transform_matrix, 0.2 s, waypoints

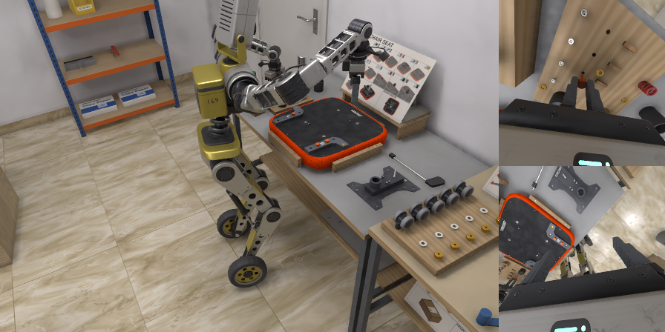R 392 -361 440, 0 0 -100, -38 -93 0, 110. L 319 400 76, 1 0 -100, 86 51 0, 17. Base. Camera -192 -1509 1127, 13 77 -62, 97 -22 -7
right matrix: 0.925 -0.379 0.001 0.392 -0.379 -0.925 0.003 -0.361 0.000 -0.004 -1.000 0.440; gripper: 0.110
left matrix: -0.510 0.860 0.005 0.319 0.860 0.510 -0.001 0.400 -0.003 0.004 -1.000 0.076; gripper: 0.017
base: 0.000 0.000 0.000

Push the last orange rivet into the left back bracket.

right matrix: 0.930 -0.368 0.001 0.392 -0.368 -0.930 0.000 -0.361 0.001 -0.001 -1.000 0.439
left matrix: -0.501 0.865 -0.005 0.315 0.865 0.501 0.004 0.373 0.006 -0.002 -1.000 0.111; gripper: 0.000
